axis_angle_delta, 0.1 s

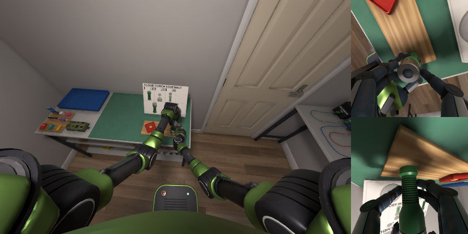R 623 24 55, 73 42 -54, -50 87 0, 24, tips 0 -21 145, 12 21 146, -12 19 146. L 627 23 135, -11 8 -99, 82 -56 -14, 44, tips 0 31 146, 12 -31 147, -12 -30 147. Camera 107 2 965, 57 2 -82, 3 -100 0

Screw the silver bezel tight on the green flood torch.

right position: 0.0 0.0 0.0; rotation: 0.65 -0.76 0.01 0.1; gripper: 0.9; thumb: 0.0 2.4 -1.0; index: 0.0 -2.2 -0.9; middle: 0.0 -2.1 -0.9
left position: 0.0 0.0 -0.1; rotation: 0.00 0.05 -1.00 1.5; gripper: 2.5; thumb: 0.0 -0.6 0.0; index: 0.0 0.6 0.0; middle: 0.0 0.6 0.0
